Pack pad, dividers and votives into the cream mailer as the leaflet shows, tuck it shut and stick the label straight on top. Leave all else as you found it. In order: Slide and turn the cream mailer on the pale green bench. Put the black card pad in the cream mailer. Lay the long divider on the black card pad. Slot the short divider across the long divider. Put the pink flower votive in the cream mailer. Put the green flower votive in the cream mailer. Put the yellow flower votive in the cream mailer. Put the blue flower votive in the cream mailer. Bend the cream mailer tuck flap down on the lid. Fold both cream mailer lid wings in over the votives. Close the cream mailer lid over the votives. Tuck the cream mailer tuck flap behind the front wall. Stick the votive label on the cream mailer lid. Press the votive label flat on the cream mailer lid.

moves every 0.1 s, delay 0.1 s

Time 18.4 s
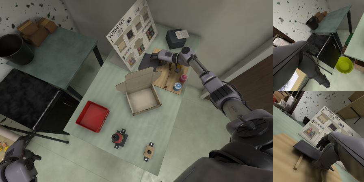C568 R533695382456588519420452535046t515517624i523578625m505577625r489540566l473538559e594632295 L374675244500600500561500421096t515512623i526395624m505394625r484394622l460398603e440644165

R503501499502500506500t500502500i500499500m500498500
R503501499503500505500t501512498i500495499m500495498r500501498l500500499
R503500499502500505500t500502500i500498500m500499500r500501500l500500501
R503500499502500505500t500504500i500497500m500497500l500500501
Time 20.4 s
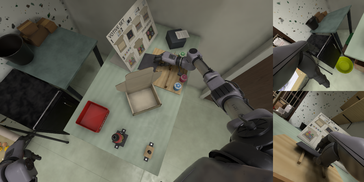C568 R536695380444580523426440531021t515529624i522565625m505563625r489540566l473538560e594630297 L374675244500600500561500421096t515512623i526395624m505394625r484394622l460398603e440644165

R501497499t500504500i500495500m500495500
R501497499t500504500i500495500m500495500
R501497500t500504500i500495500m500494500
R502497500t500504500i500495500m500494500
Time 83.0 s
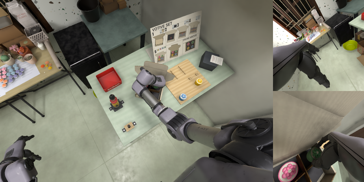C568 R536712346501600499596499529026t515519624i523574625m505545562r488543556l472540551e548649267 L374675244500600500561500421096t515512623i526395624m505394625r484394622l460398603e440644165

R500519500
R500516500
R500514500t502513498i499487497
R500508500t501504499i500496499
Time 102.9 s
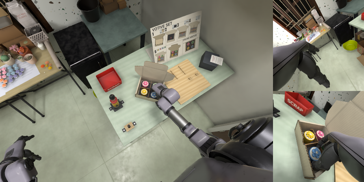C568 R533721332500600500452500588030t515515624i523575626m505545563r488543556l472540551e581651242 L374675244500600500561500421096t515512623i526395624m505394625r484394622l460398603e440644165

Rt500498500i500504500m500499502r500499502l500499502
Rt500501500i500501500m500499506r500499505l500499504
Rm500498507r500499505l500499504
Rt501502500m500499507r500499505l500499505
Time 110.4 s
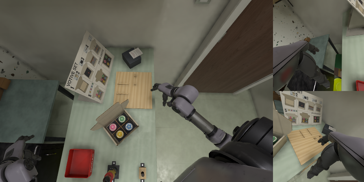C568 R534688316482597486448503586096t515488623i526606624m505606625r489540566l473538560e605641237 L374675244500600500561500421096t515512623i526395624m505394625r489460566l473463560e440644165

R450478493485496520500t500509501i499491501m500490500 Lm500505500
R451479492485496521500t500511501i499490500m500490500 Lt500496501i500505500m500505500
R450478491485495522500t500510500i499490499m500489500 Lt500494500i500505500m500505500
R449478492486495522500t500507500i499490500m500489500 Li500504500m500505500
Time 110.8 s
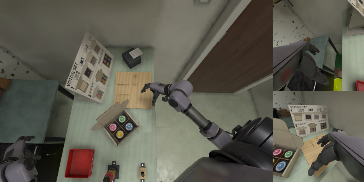C568 R515680312461586467443505582084t515496624i525595626m505596625r489540566l473538560e598645243 L374675244500600500561500421092t515507624i525401626m505400625r489460566l473463560e440644165

R450478492486496521500i499490500m500489500 Lt500496500i500504500m500505500
R451478492486496521500t500502498i499490500m500489500 Lt500496500i500504500m500505500
R452479492486497521500t500505500i499490500m500489500 Lt500495500i500504500m500505500
R455480493487497520500t500508500i499490500m500489500 Li500504500m500505500
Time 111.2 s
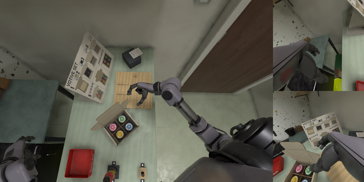C568 R494671308441563449437503577063t515504624i524582625m505582625r489540566l473538560e586650248 L374675244500600500561500421079t515501624i525407626m505406625r489460566l473463560e440644165

R470487495491498514500t500510500i499489500m500490500 Lt500495500i500504500m500505500
R488494498t500511500i500495500m500495500 Lt500495500i500504500m500505500
R498499499499500502500t500511500i500495500m500496500 Li500504500m500505500
Rt500511500 Lt500496500i500504500m500505500
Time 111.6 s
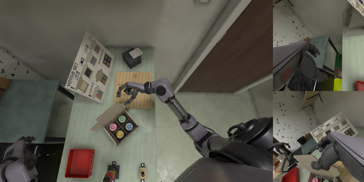C568 R481664305432543440434500575040t515515624i523570625m505569625r489540566l473538560e577652249 L374675244500600500561500421067t515494624i524412626m505412625r489460566l473463560e440644165

Rt500502500i500496500m500497500 Lt500496500i500504500m500505500
Rt499500500i500499500m500499500 Lt499496500i500505500m500505500
Rt500502500 Lt499496500i500505500m500505500
Rt500505499i500499499m500499499 Lt500496500i500505500m500505500
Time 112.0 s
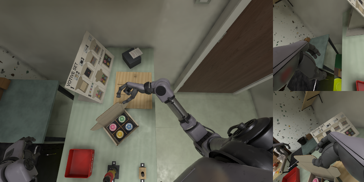C568 R480664305432542440434500575030t515522624i522566625m505566625r489540566l473538560e577652249 L374675244500600500561500421057t515490624i524417626m505419625r489460566l473463560e440644165

Rt501511498i500496499m500496499r500500498l500500498 Lt500496500i500505500m500505500
Rt500501500i500501500m500502500r500500501l500499500 Lt500496500i500505500m500505500
Rt500499501m500502501r500500501 Lt500496500i500505500m500505500
Rr500500501l500500501 Lt500496500i499505500m500505500
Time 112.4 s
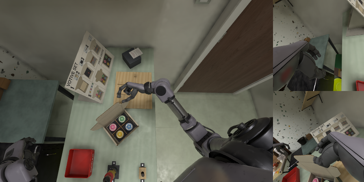C568 R480664305432542440434500575020t516530623i522565625m505565624r489540565l473538559e577652249 L374675244500600500561500421046t515485624i523423626m505425625r489460566l473463560e440644165

Lt500496500i499505500m500505500
Lt500496500i499506500m500505500
Lt500495500i499506500m500505500
Lt500495500i499506500m500505500
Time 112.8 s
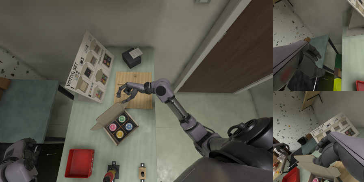C568 R480664305432542440434500575026t515527625i522567625m505567625r489540566l473538560e577652249 L374675244500600500561500421035t515480624i523430626m505432625r489460566l473463560e440644165

Lt500495500i499506500m500505500
Lt500495500i499506500m500505500
Lt500495500i499506500m500505500
Lt500495500i499506500m500505500
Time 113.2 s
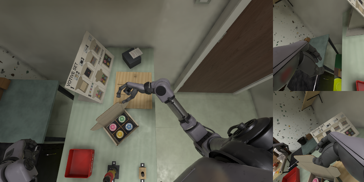C568 R480664305432542440434500575026t515527625i522567625m505567625r489540566l473538560e577652249 L374675244500600500561500421022t515474625i522438626m505438625r489460566l473463560e440644165

Lt500495500i499506500m500505500
Lt500495500i499507500m500505500
Lt500494500i499506500m500505500
Lt500494500m500505500
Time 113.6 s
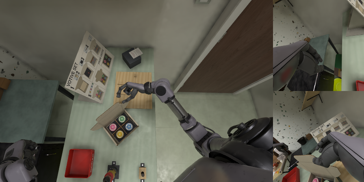C568 R480664305432542440434500575026t515527625i522567625m505567625r489540566l473538560e577652249 L374675244500600500561500421009t515468625i521445626m505444626r489460566l473463560e440644165

R497501497 Lt500494500
R492505492 Lt500494500
R488508488 Lt500494500
R487509487499500500500 Lt500494498i500503499m500503499r500500499l500500499
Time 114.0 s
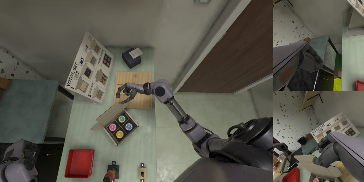C568 R479665304432542440434500575026t515527625i522567625m505567625r489540566l473538560e575652247 L374675244500600500561500421000t515461625i521449626m505449626r489460566l473463560e440644165

R487508488 Lt501488495i499507497m500506497r500500498l500500498
R487508488 Lt501488495m500506497r500500497l500500497
R490506490t500505500i500497500m500496500 Lt501490496r500500497
R495503494t500506500i500496500m500495500 Lt501497499i500502499m500501500r500500497l500500497
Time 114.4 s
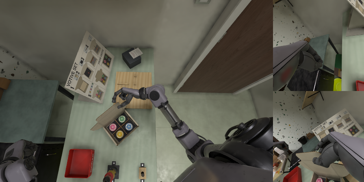C568 R473668298432542440434500575026t515527625i522567625m505567625r489540566l473538560e567652240 L374675244500600500561500421000t515458624i521449626m505451625r489460564l473463558e440644165

Rt500506500i500496500m500495500 Lt501498499r500500497
Rt500505500i500496500m500495500 Lr500500497l500499498
Rt500505500i500496500m500495500 Lm500501499r500499498
Rt500505500i500496500m500495500
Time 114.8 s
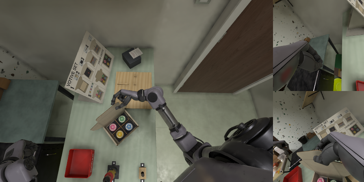C568 R472669297432542440434500575014t515533625i522563625m505561625r489540566l473538560e565652238 L374675244500600500561500421000t515459624i521449625m505451625r489460560l473462555e440644165

Rt500505500i500496500m500495500 Lr500499500
Rt500505500i500495500m500494500
Rt500505500i500495500m500494500 Lr500500501
Rt500501499i500495500m500499499 Lt501496499i500503499
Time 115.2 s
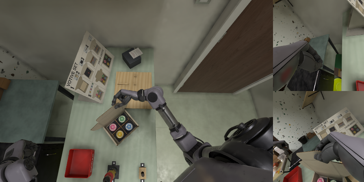C568 R472669297432542440434500575003t515539625i521557625m505555626r489540566l473538560e565652238 L374675244500600500561500421000t515459624i521449625m505451625r488459560l473462554e440644165

Rt500501499i500495500
Rt501516495i500494498m500491496r500500499l500500499
Rt503530487i499489494m500485493r500500497l500500497
Rt506539479i499483491m500481490
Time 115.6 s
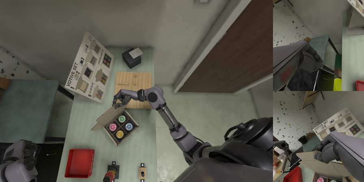C568 R472669297432542440434500575000t515539625i521553626m505554625r489540566l473538559e565652238 L374675244500600500561500421000t515459624i521449625m505451625r488459560l473462554e440644165

R501501499504501503500t506537479m500481489r500500497l500500497
R503502497511501510500m500480488r500500497l500500498
R505502495517500515500t506536480r500500497l500500498
R505503494520500517500i498481491m500481489r500500497l500500498
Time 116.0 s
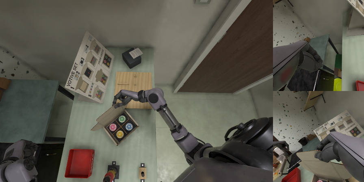C568 R472669296429542444435491575000t515542624i521554625m505553626r489540562l473538556e567652237 L374675244500600500561500421000t515459624i521449625m505451625r488459560l473462554e440644165

R505504494521500518500
R505506494520500517500i498480490r500501497l500501498
R504507495519500516500
R504509495519500516500t503534481i498477489m500483490r500501498l500501498
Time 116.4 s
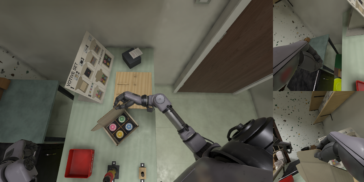C568 R474670295419537455441455567000t517543624i521556626m505552625r489540559l473538553e576651238 L374675244500600500561500421000t515459624i521449625m505451625r488459560l473462554e440644165

R504511495518500516500
R504513495519500516500t502532482i498474488r500501499l500501499
R503516496520500516500t503533481i498477490m500482489
R502519497518500514500 Lt500497499
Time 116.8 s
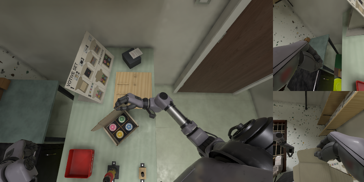C568 R475671293411528464456426551000t519546623i522560627m505552625r488542557l472539551e580651244 L374675244500600500561500421000t515459624i521449625m505451625r488459560l473462554e440644165

R501521498515500512500
R501523498514500511500
R501522499512500509500 Lt501496499
R500521499511500508500i498478490m500475486r500501499l500501499
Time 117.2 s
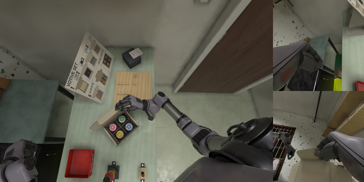C568 R476677293406517470474409532000t518547623i521559627m505558627r488542556l472540551e574652252 L374675244500600500561500421000t515459624i521449625m505451625r488459560l473462554e440645165

R501515498
R503505497500499499500t506533480i498481492m500473485
R505498495496499495500
R505495495494499494500
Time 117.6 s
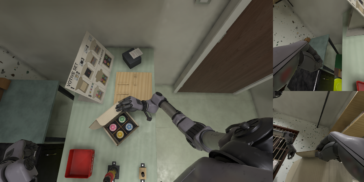C568 R476681293405512472482404523000t515545624i521557626m505559628r488543555l472541550e569652257 L374675244500600500561500421000t515459624i521449625m505451625r488459560l473462554e440644165

R504495495494499494500t503518492i499491497m500486494
R503496496494499495500t499500500i500499500m500500501 Lt500497499
R503496496495500496500t499499500i500500499m500501501
R503496496496500496500i500500499m500502500
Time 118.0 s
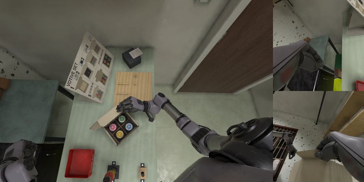C568 R477678291406516470475408529000t516545624i521558626m505559628r488543555l472541550e574652252 L374675244500600500561500421000t515459624i521449625m505451625r488459560l473462554e440644165

R502496497496500496500t500500499i500500499
R502496498496500497500t500499500i500500499m500501500 Lt501496499
R502496498497500498500t500494500i500503500m500504500r500500501
Rt500489500i501507499m500505498r500498505l500499504
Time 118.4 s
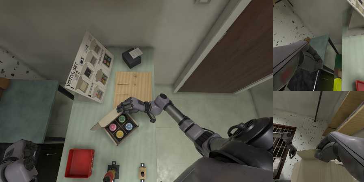C568 R478676290407519469470411535002t516543624i522560626m505561628r488543555l472541550e578652248 L374675244500600500561500421000t515459624i521449625m505451625r488459560l473462554e440644165

Rt500486501i501510500m500506498r500499505l501497505
Rt499488500i501510499m500505498r500499505l501498506
Ri500504500m500502499r500499505l500499505
Rt500497500i500499500r500499505
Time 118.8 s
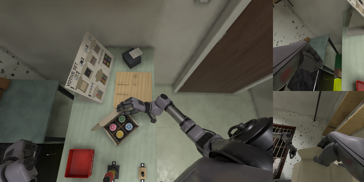C568 R479676290407520469470412536024t515530624i523570625m505567626r488542561l473538555e579651248 L374675244500600500561500421000t515459624i521449625m505451625r488459560l473462554e440644165

Ri500496500l500500502
R506498502499500499500 L511504503502499495500
R517495506i500497500 L531511509506497485500t500497499
R527492510498500498500r500499501 L547517514508495477500
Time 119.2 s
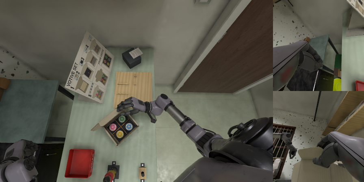C568 R479675290407520469469412536027t515526624i522569625m505568625r489541565l473538559e580651248 L375676245502600501561500421000t515459624i521449625m505451625r488459560l473462554e441645165

R531490512498499497500i500499500 L552519516509494474500
R526492510494498494500t500503500i500498500m500497500 L552518516508494473500
R516498506487497487500t500504500i500495500m500495500 L552518515507494473500t501496499
R508507502481497482500t500504500m500495500 L551518514506494474500
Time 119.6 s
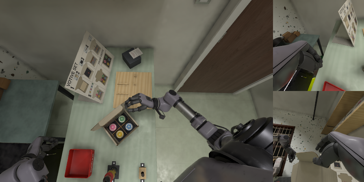C568 R491672294409523467464416539025t515527624i522567625m505567625r489540566l473538559e592648251 L397683252536592514565487425000t515459624i521449625m505451625r488459560l473462554e448648165

R506516500478498478500t500504500i500495500m500495500 L553519514506493472500
R510514502479498476500t500504500i500495500m500495500 L550518514505492473500
R514500508482496473500t500504500i500495500m500495500 L550519514503493473500
R516481513485494473500t500504500i500495500m500495500 L539514511502495479500
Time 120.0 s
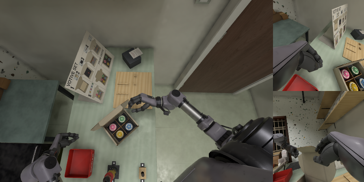C568 R495677294420538454440445558013t515532624i522561625m505560625r489540566l473538559e599645249 L420690258566570527563467430000t515459624i521449625m505451625r488459560l473462554e459650167

R515466515486493472500t500504500i500495500m500495500 L523508507501497488500
R510475515485498473500t500504500i500495500m500495500 L506502502500499496500t500497499
R505501522483505473500t500504500i499495500m500495500
R499526528481510475500t500504500i500496500 L499500499
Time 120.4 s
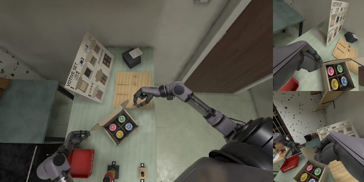C568 R501668299442554439422485560002t515537624i521555626m505554625r489540566l473538559e605641257 L431693262577555531559456432000t515459624i521449625m505451625r488459560l473462554e465652169

R493542531482511477500t500504500 L499500499
R486548530484510478500t500504499i500497499m500498499r500500499 Lt501496499
R478548526486507479500t501516494i499491496m500492496r500501498l500500499
R478538518488504483500t502520492i499489495m500491495r500500497l500500497
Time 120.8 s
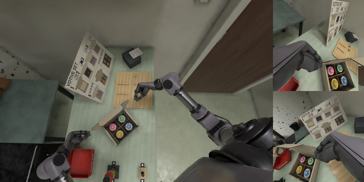C568 R500683311452555432433526569000t515541625i521552626m505551625r489540566l473538559e588648261 L431693261577556531559456432000t515459624i521449625m505451625r488459560l473462554e465652169

R486520508494501490500t501510497i499494498m500496498r500500497
R496508502t501502499i500497499m500500501r500500497l500500498
R500502499500500499500i500498499m500501500r500500497l500500498
R500501499t500502499r500500497 Lt500497499
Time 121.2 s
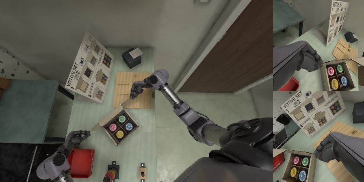C568 R494693316458555428441544568000t515542624i521552626m505549625r489540563l473538556e572651265 L431693261577556531559456432000t515459624i521449625m505451625r488459560l473462554e464652169

Rm500499499r500501498l500501498
Rl500501499
R496500498r500501500 L502500502
R490500495501499500500r500500501l500500501 L505500507500499500500
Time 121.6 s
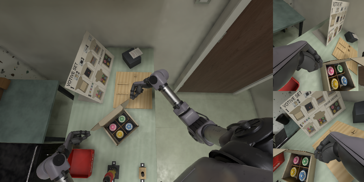C568 R494693316458555428441544568000t515541624i521552625m505549625r488541560l473539554e572651265 L431693261577556531559456432000t515459624i521449625m505451625r488459560l473462554e464652169

R488500493 L507500509t501496499
R490500493 L508500508
R495500493 L508501504
R499501492i500497499 L508500500500499500500
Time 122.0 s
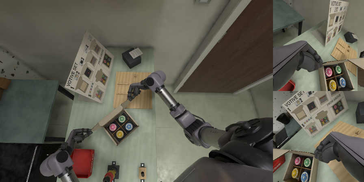C568 R490693313459556428440544568000t515541624i521552625m505549625r488541560l473539555e568652262 L434693265577555532560456433000t515459624i521449625m505451625r488459560l473462554e468652172

R502501492i500496499m500498500 L507500497t501494498i499507498m500504499l500500501
R502500492t501506498i500495499m500496499 L508500496r500500501
R502500492500501500500r500500501l500500501 L508500496r500500502l500500502
R503500490r500500502 L510500496501499499500
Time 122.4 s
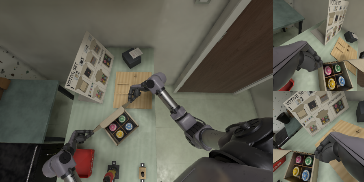C568 R491693311459556428441543568000t514542624i521549625m505549625r489541561l473539555e568652259 L436693263576556532560456433000t514458624i520453625m505451625r489459561l473462555e471652171

R504500487499501500500l500499501 L512500495501498499500
R503500486499502500500 L514499496
R501500485 L515499498500499500500
R499500484500502501500 L516500499500499500500
